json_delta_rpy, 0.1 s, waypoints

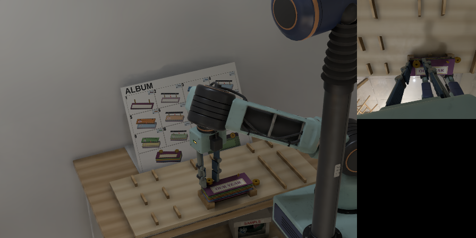R 414 207 90, 0 0 -100, 23 -97 0, 36. Base. Camera -927 765 1214, 80 -28 -53, -36 -93 -5

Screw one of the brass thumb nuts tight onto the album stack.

{"arm": {"position": {"x": 0.1, "y": -0.3, "z": 0.3}, "rotation": {"roll": 0.0, "pitch": 0.0, "yaw": 1.8}}, "base": {"forward": -0.1, "left": 0.0, "turn_left": 0.0}}
